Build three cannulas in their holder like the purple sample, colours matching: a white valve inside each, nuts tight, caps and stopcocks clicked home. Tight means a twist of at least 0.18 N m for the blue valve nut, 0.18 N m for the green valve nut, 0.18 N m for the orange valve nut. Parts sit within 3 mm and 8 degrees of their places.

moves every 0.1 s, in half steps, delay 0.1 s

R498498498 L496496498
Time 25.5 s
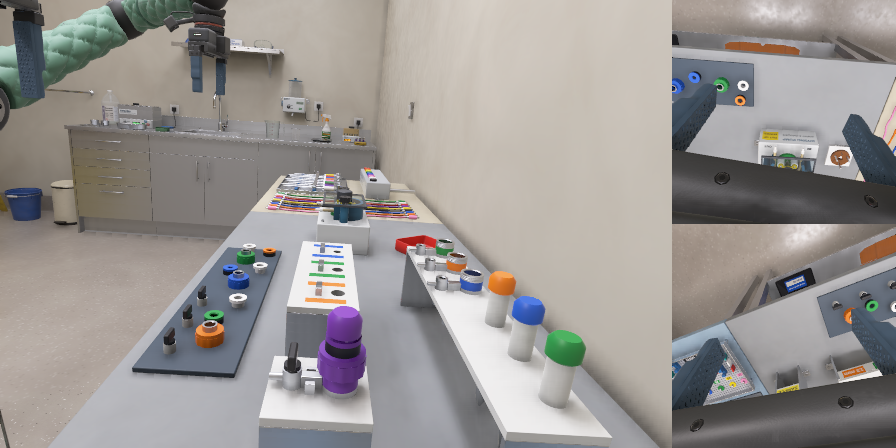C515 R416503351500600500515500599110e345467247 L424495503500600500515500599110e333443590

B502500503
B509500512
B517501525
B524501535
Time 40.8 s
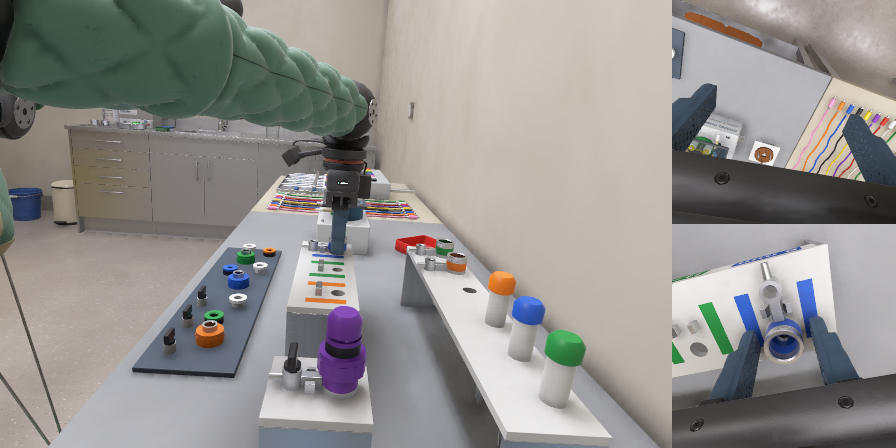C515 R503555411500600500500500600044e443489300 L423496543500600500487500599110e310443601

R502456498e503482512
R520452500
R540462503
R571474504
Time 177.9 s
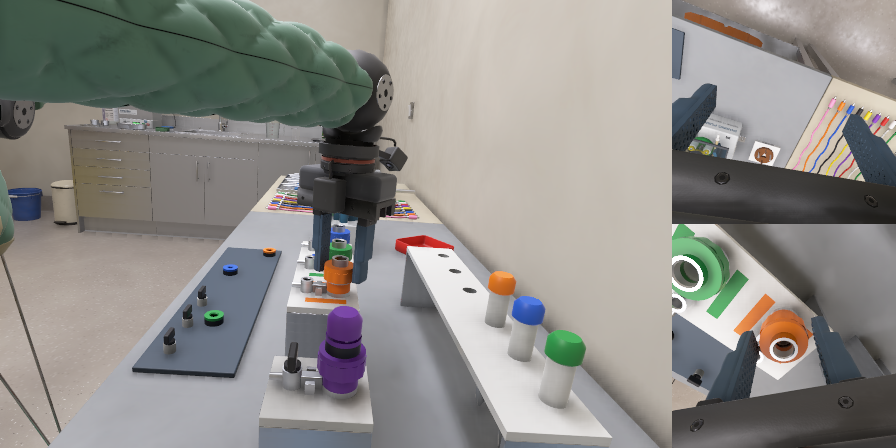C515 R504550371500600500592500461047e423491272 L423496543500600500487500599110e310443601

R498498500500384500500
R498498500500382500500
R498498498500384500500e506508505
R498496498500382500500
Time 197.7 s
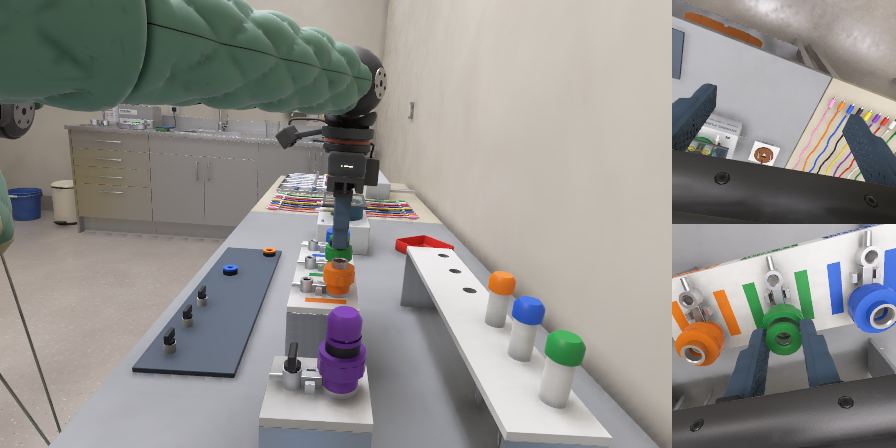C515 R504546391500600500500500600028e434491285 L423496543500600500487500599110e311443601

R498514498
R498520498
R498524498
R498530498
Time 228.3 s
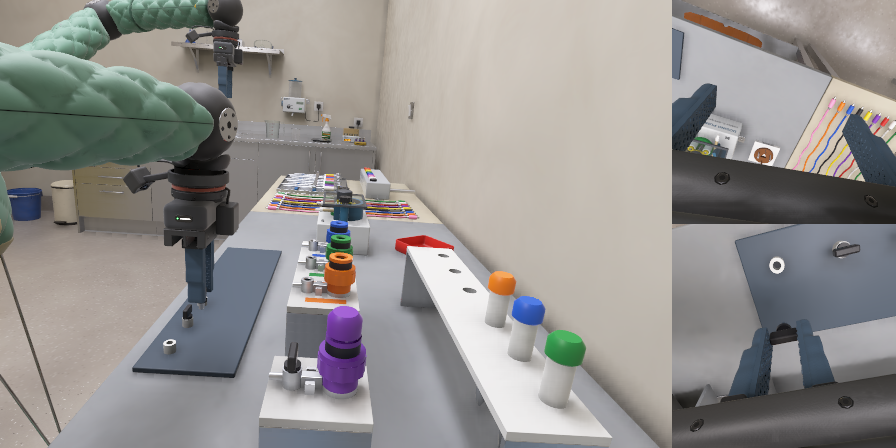C515 R464558373500600500499500600023e411500259 L423496543500600500487500599110e311443602

R590440492e533472531
R592446492
R586458495
R580470495
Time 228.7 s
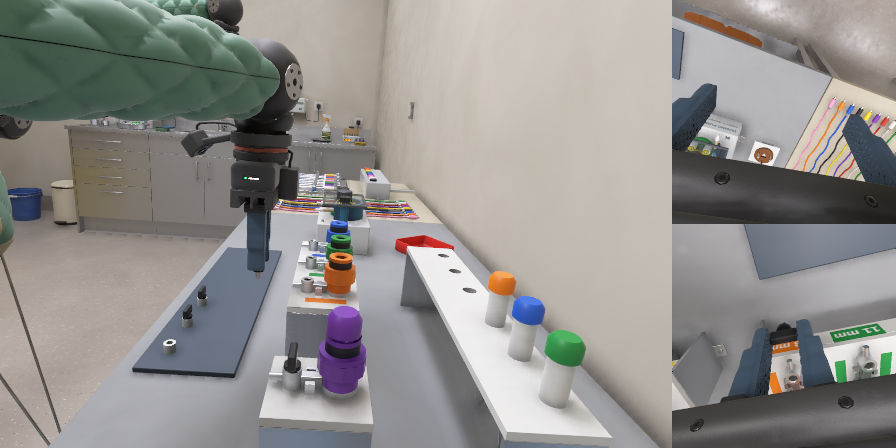C515 R483546371500600500499500600023e417495265 L423496543500600500487500599110e311443602

R558492495
R534510495
R512512497
hold
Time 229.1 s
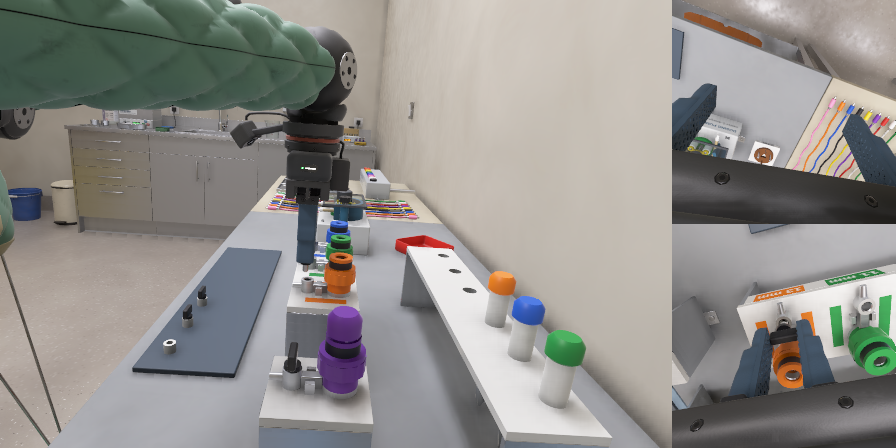C515 R494546371500600500499500600023e420495268 L423496543500600500487500599110e310443602

hold
R498496498500502500500
hold
hold
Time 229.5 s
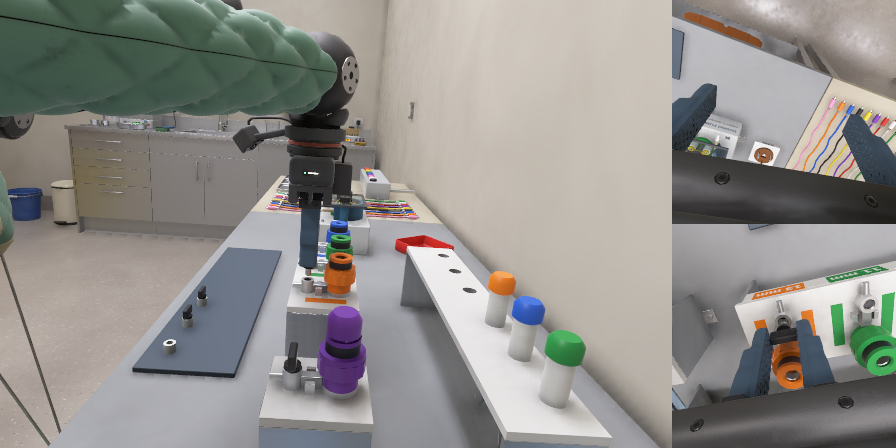C515 R494546371500600500500500600023e420495268 L423496543500600500487500599110e311443602

hold
R496500498
R496502498502502500500
R498506498
R498508498
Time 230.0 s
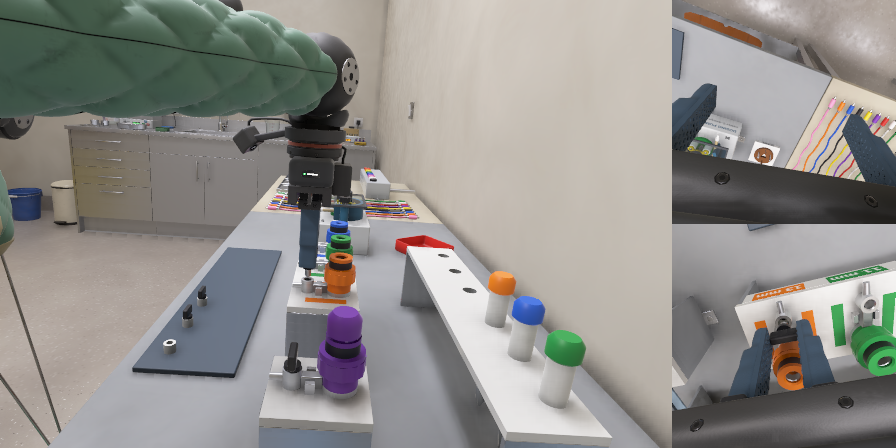C515 R494547371500600500500500600023e420496268 L423496543500600500487500599110e311443602

R498510498
R498510498
R498510498
R498510498
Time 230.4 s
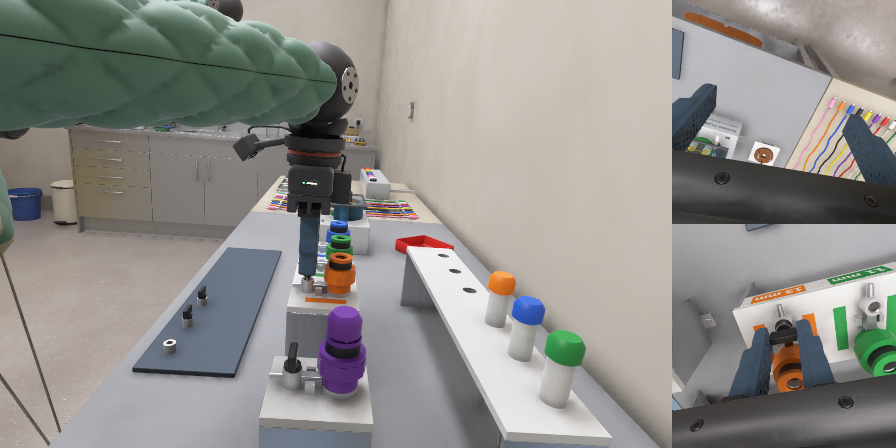C515 R494549371500600500501500600023e420497267 L423496543500600500487500599110e311443602

R498510500
R498512500e509498509
R498518498e509502509
R498520498
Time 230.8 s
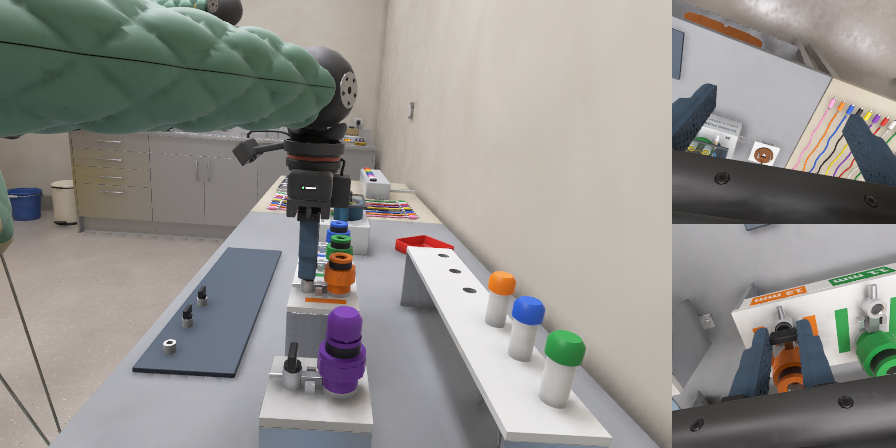C515 R494550371500600500501500600023e420496268 L423496543500600500487500599110e311443602

R498526498
R498530498
R498534498
hold
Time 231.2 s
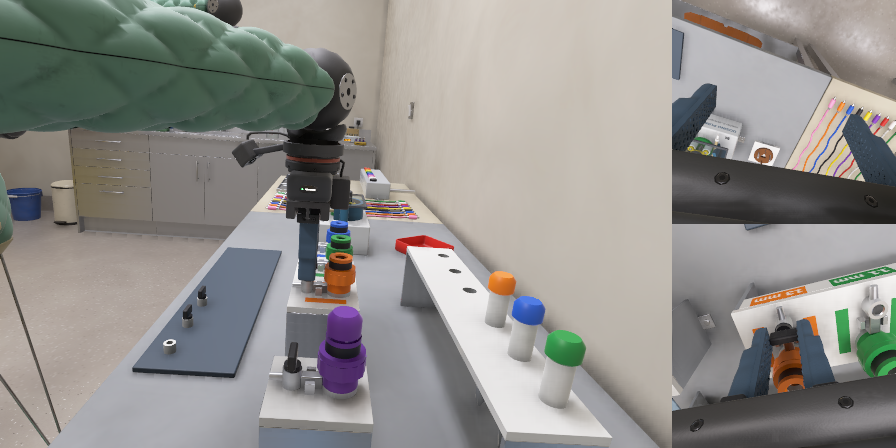C515 R494551371501600500501500600023e420497268 L423496543500600500487500599110e311443601

R500498498
hold
R498496498500500500500
hold
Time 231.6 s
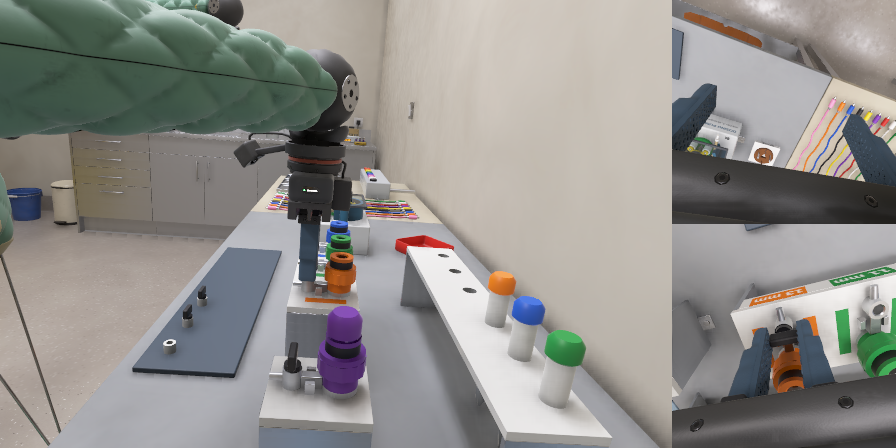C515 R494551371499600500501500600023e420497268 L424497543500600500487500599110e311443601

R498498498 L494496499
hold
R498498500500500500515
hold
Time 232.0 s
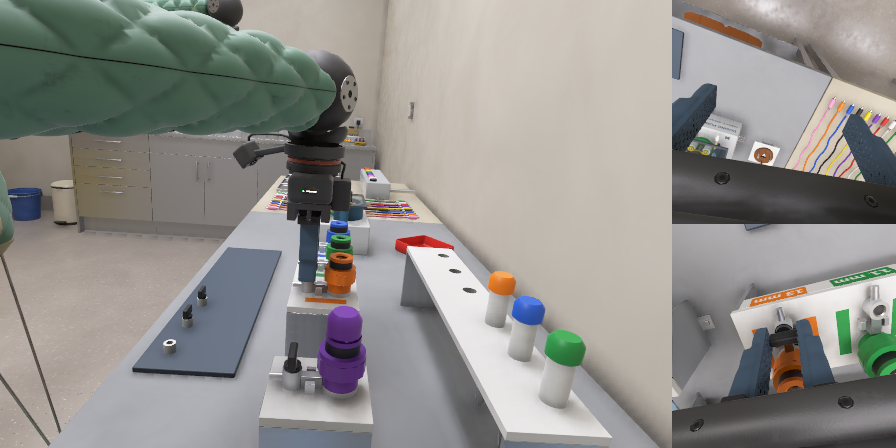C515 R494551371500600500501500600023e420497268 L423496543500600500487500599110e311443602

hold
hold
hold
hold
R496488498
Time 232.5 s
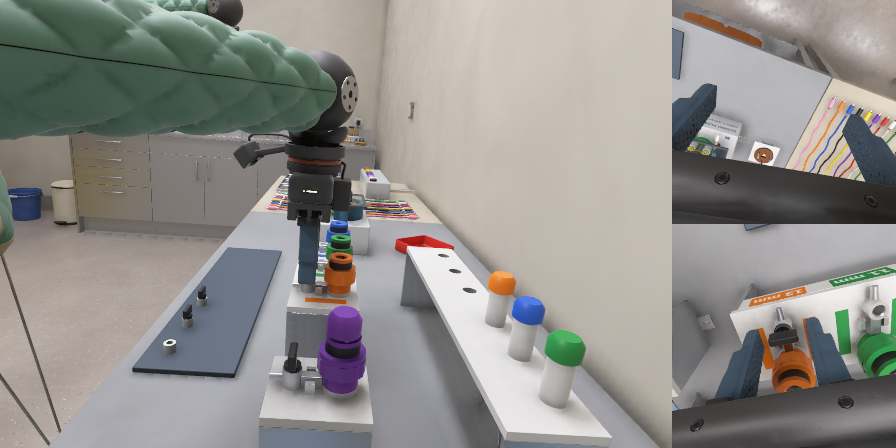C515 R494551371500600500501500600038e420497268 L423496543500600500487500599110e311443602

R494470501
R484464505
R461476515
R438496525
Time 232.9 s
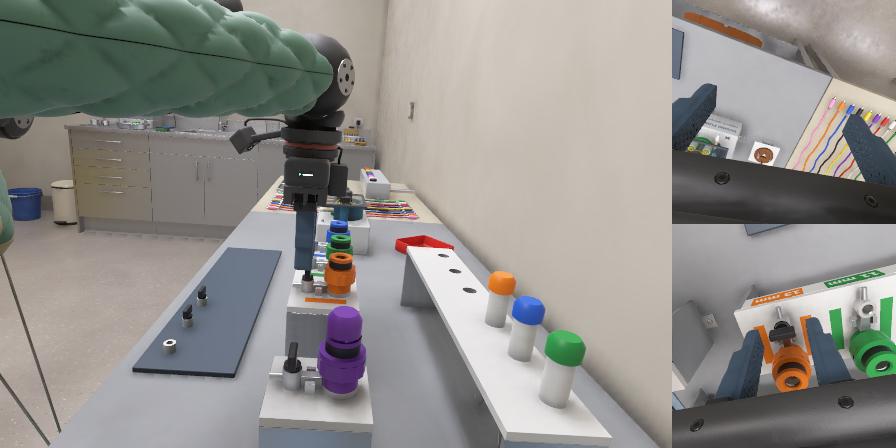C515 R492546372500600500501500600038e420495268 L423496543500600500487500599110e310443602

R419516533e498504496
R409530536500498500500e500504500
R405538538
R407542540
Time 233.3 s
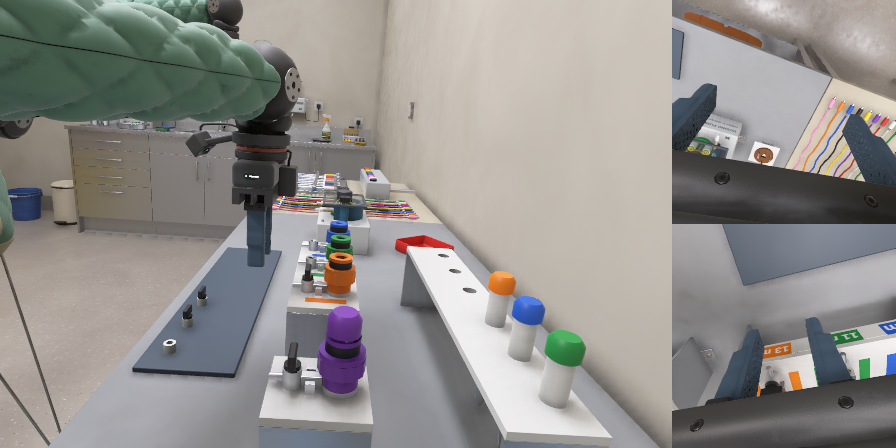C515 R473551380501600500500500600038e418496266 L423496543500600500487500599110e311443602

R407546540
R411548538
R415550536e515516513
R426544528
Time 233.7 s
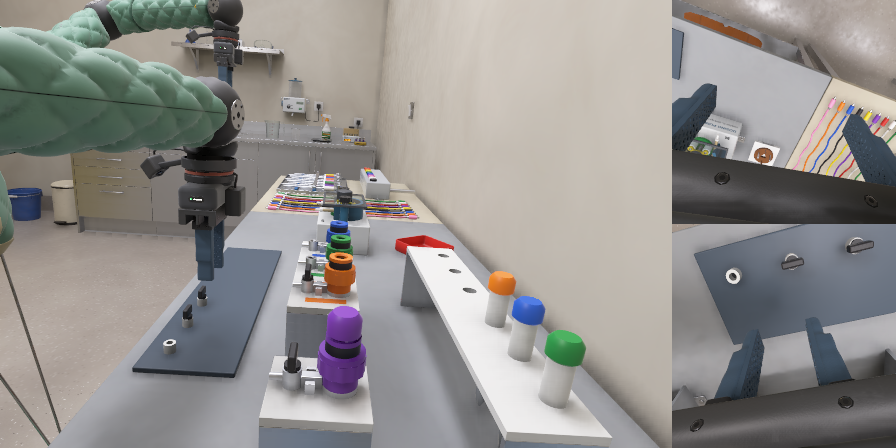C515 R456560387500600500500500600038e419499267 L423496543500600500487500599110e311443602

R448534521
R469524511
R486512503
R496502498500498500500
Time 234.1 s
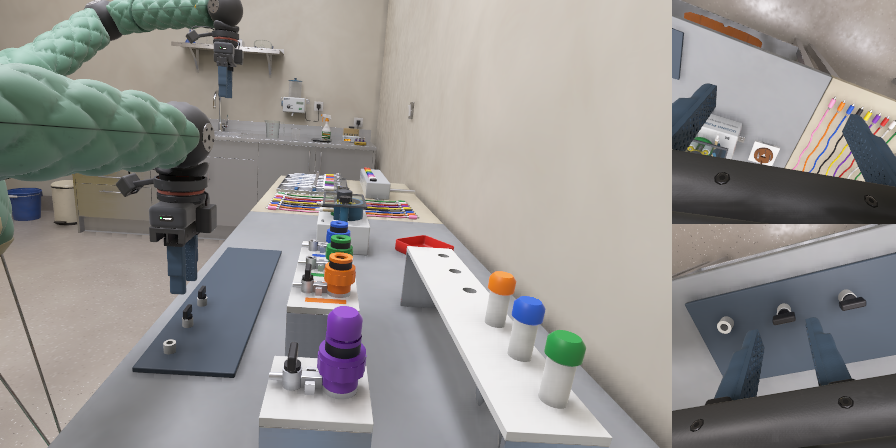C515 R447567391500600500500500600038e421502268 L423496543500600500487500599110e311443602

hold
R498496498
hold
hold
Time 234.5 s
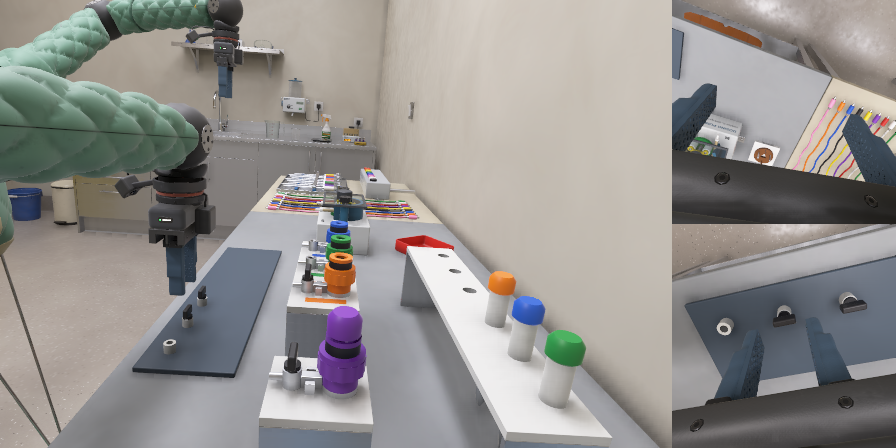C515 R447567391500600500499500600038e421502268 L423496543500600500487500599110e311443602

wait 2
R504520496
R508542495
R506552497502502500500
R502542498
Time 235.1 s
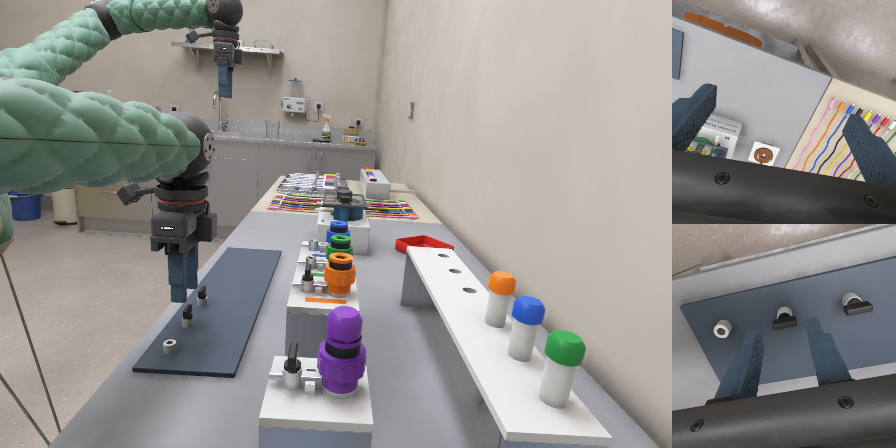C515 R448573391500600500499500600038e422505269 L423496543500600500487500599110e311443602

R498524498
R498508498500500500500
hold
hold
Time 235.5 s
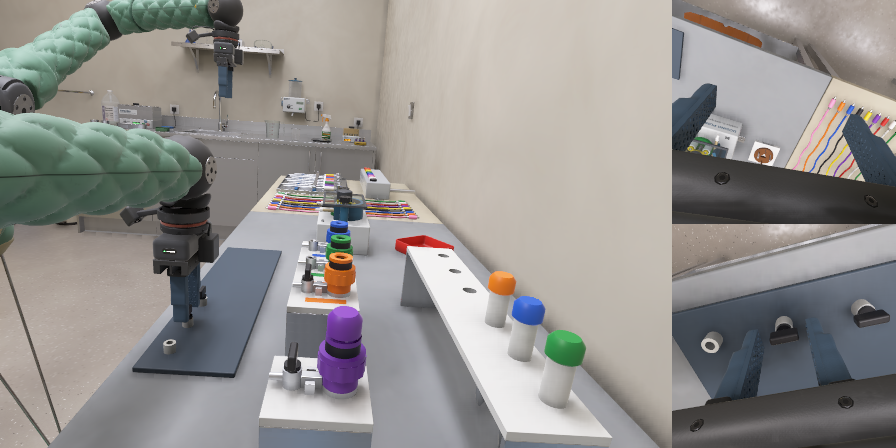C515 R448578391500600500500500600038e422507268 L423496543500600500487500599110e311443602

R498496498500500500462
hold
hold
hold
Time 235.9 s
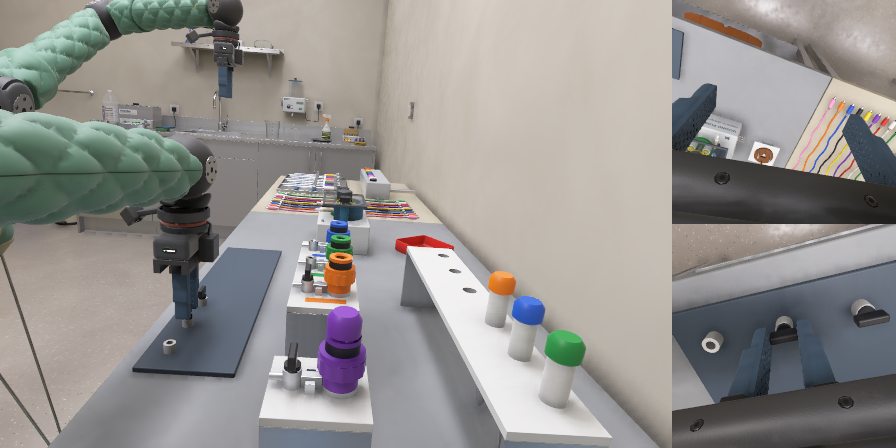C515 R448577391500600500500500600023e422507269 L423496543500600500487500599110e311443602

R498494498
R500476498e504486504 Le512494497
R504454500e502476502
R524438500e507474509
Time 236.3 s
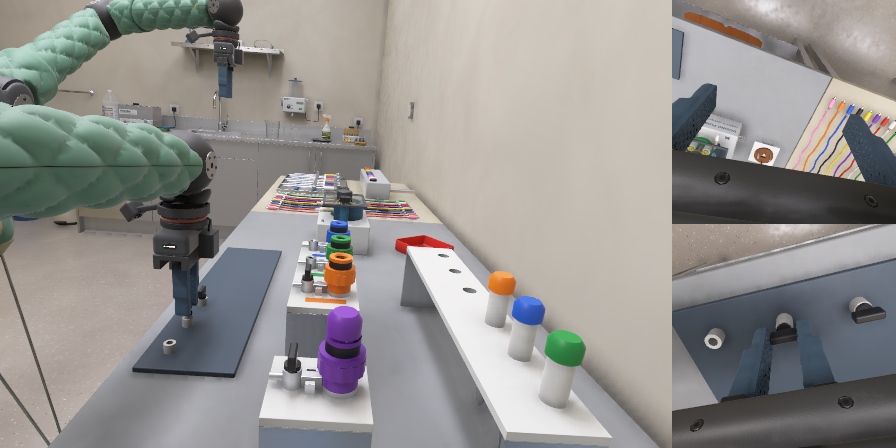C515 R449573391500600500500500600023e421504268 L423496543500600500487500599110e311444602

R546436498e509474511
R568432498
R578436497
R584434497
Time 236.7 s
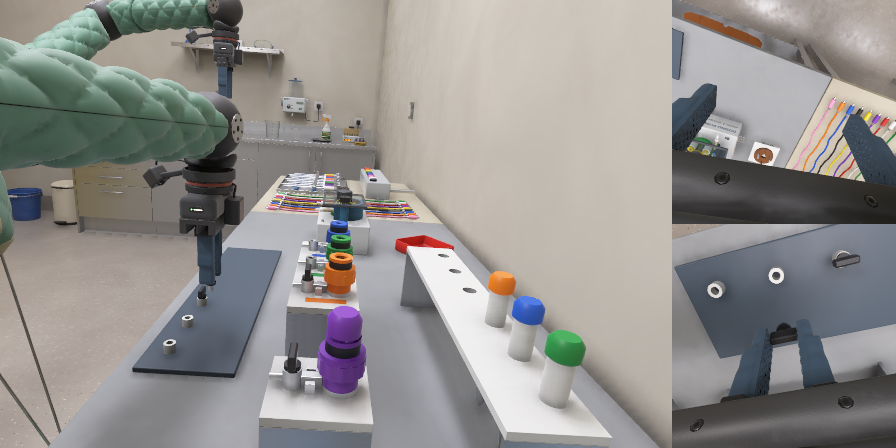C515 R461560391500600500500500600023e423499271 L423496543500600500487500599110e311443602

R588436496
R590440498e525478530
R592444498e527480534
R586456497e527482536
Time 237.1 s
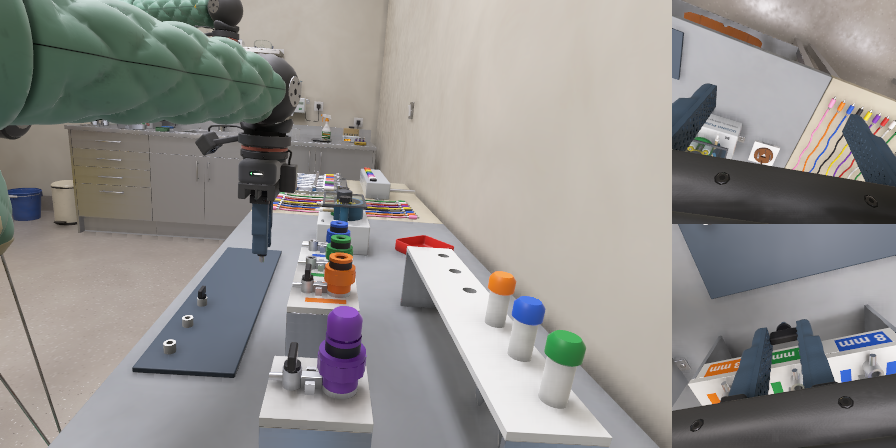C515 R480548391499600500500500600023e427494276 L423496543500600500487500599110e311443602

R578470497
R556492497
R532510497
R512512497
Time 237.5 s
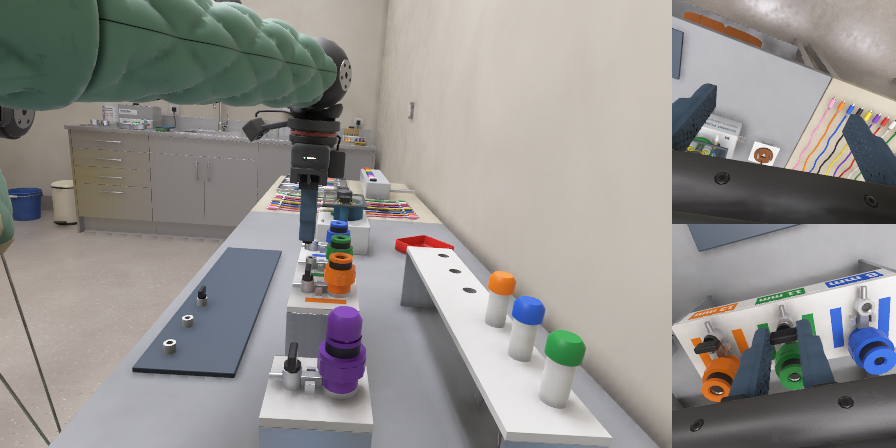C515 R493545391500600500500500600023e431493280 L423496543500600500487500599110e311443602

hold
R498498498
hold
hold
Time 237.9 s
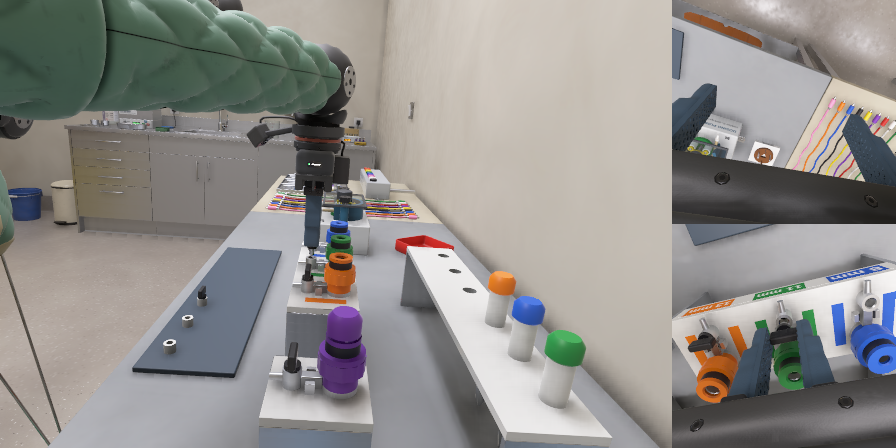C515 R494546391500600500500500600023e431493280 L423496543500600500487500599110e310444602

R498500498
R498502498500502500500
R498506498
R498508498
R498510498
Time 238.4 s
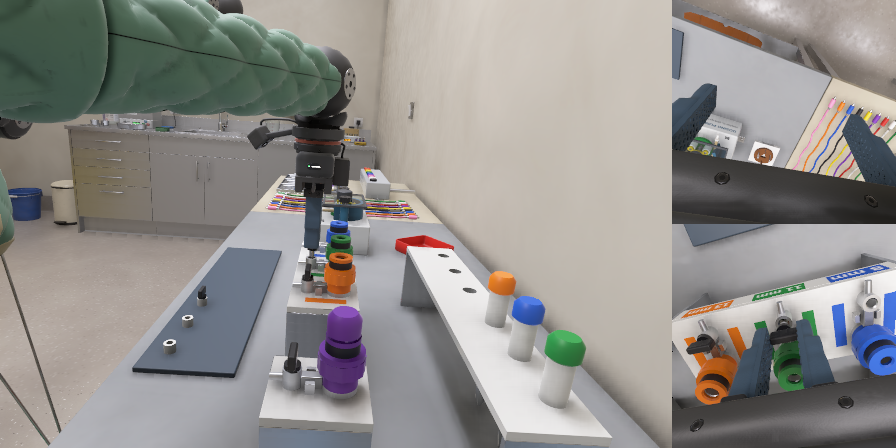C515 R494547391500600500501500600023e431494281 L423496543500600500487500599110e310443602

R498510498
R498510498
R500510498
R500510498
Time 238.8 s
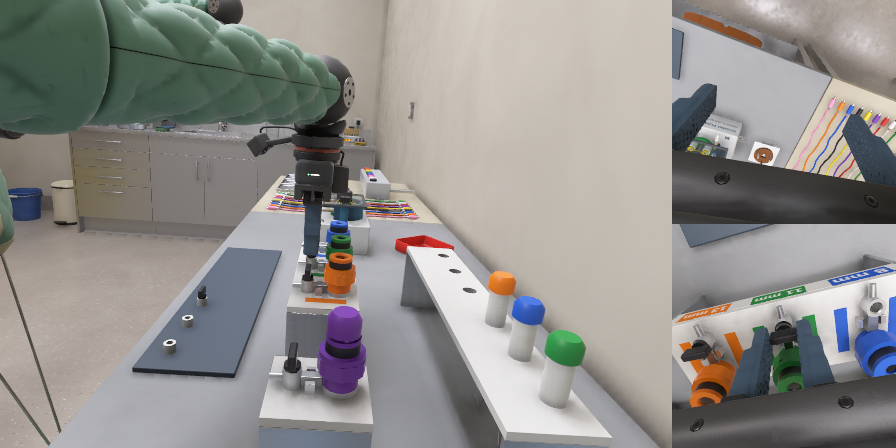C515 R494550391500600500501500600023e431495281 L423496543500600500487500599110e311443602

R500514498
R500520498
R500524498
R500530498
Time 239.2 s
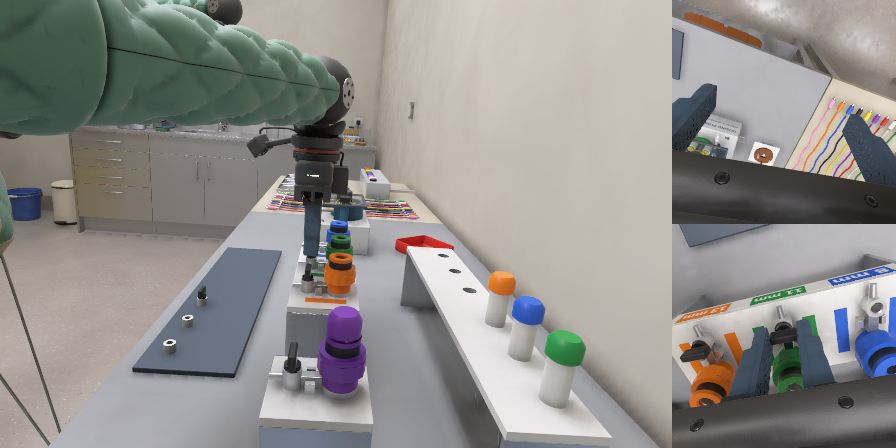C515 R494550391500600500501500600023e431495281 L423496543500600500487500599110e311443602

R498534498
R500534498
R500498498 L500498498
hold
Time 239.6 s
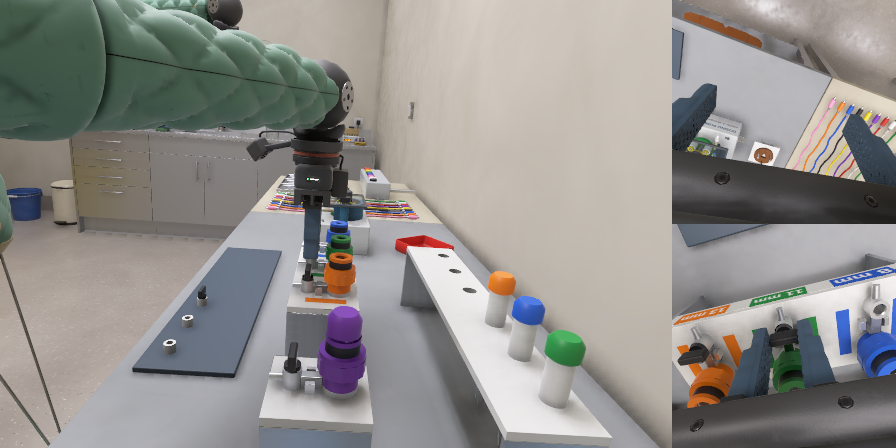C515 R494551391500600500501500600023e431496281 L423496543500600500487500599110e311443602

hold
hold
hold
hold
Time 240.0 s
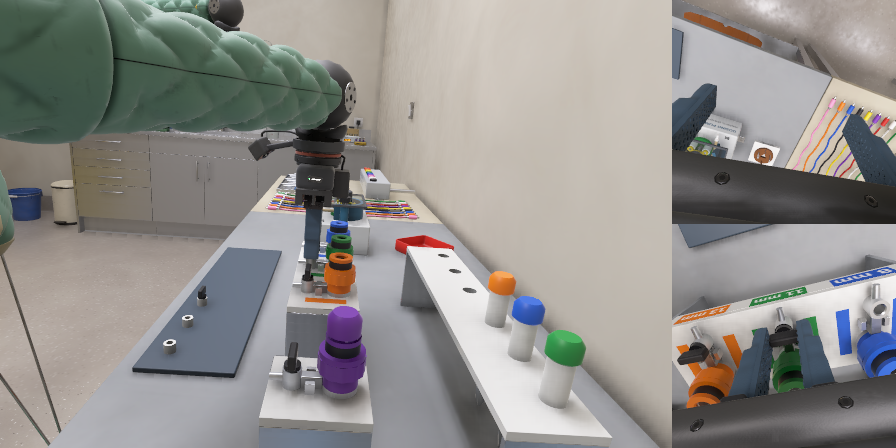C515 R494551391499600500501500600023e431496281 L423496543500600500487500599110e311444602

R498496498500500498515
hold
hold
hold
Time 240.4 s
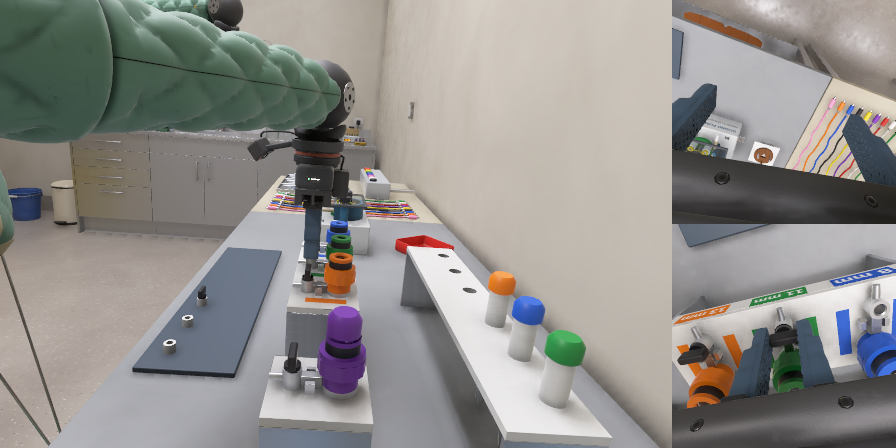C515 R494551391500600500501500600024e431496281 L423496543500600500487500599110e311444602

R498494498
R496476498
R490464501
R469470509
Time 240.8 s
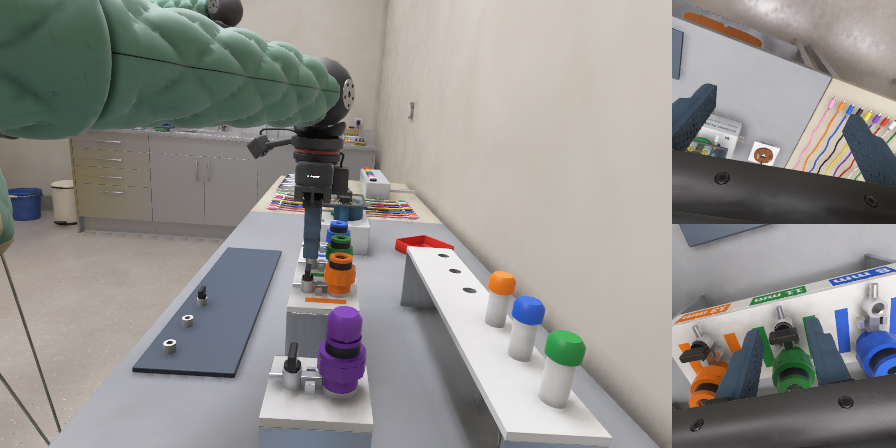C515 R493548391500600500501500600038e431494281 L423496543500600500487500599110e310444602

R445490519
R424510527500498500500e502502502
R410526532e502506500
R404536532e504514502
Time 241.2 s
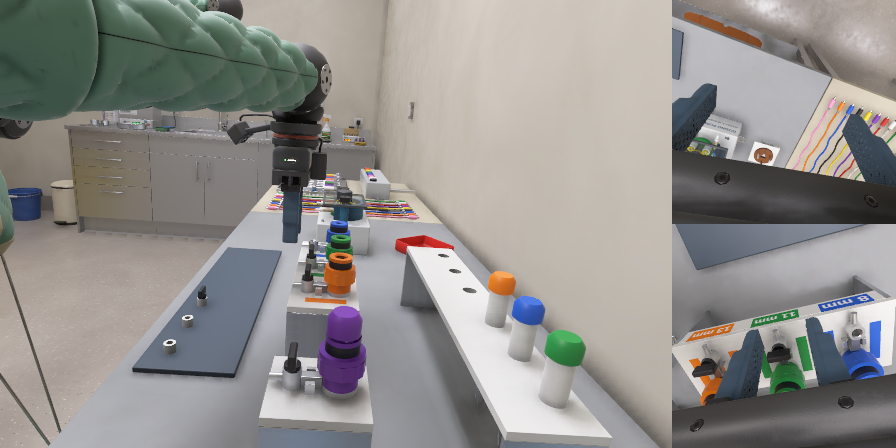C515 R481547396501600500500500600038e430494280 L423496543500600500487500599110e311443602

R405544534e509518507
R410544532
R410546532
R414548530502498502500
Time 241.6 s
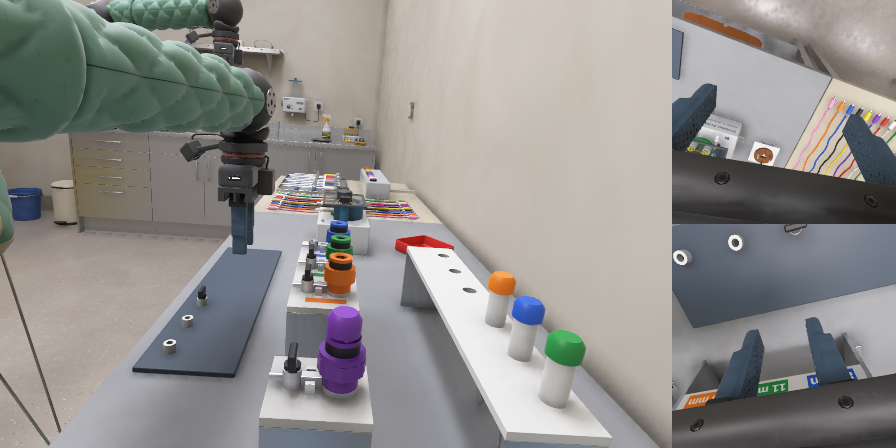C515 R462557403501600500500500600038e432497281 L423496543500600500487500599110e311443602

R424546527
R442540521
R461528513e511510515
R480514504e507504511
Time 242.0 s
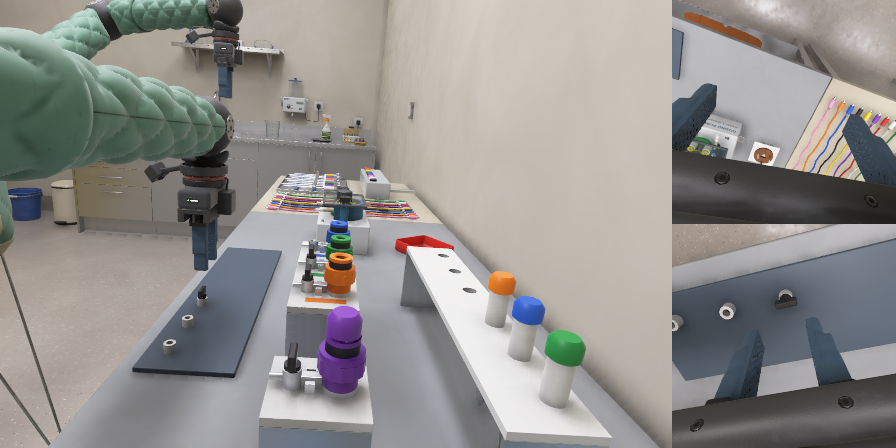C515 R448566408500600500499500600038e434501284 L423496543500600500487500599110e311444602

R492502499500500500500
hold
hold
hold
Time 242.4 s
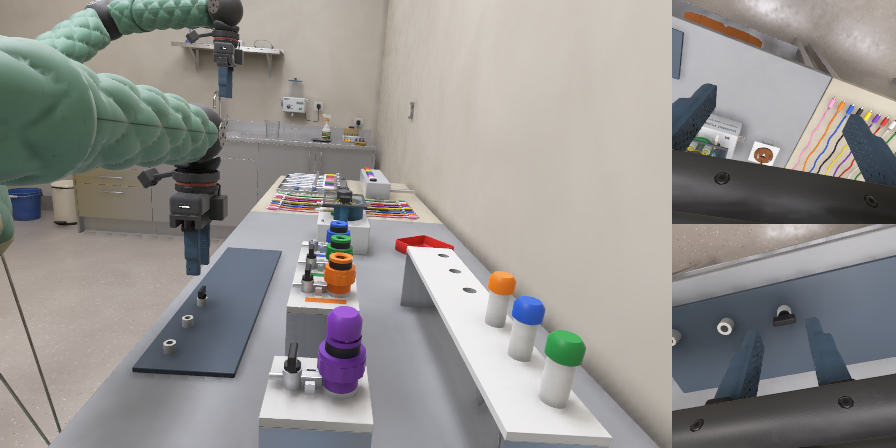C515 R447567409500600500499500600038e434501284 L423497543500600500487500599110e311443602

R500500498
R504520498
R508542497
R506550497
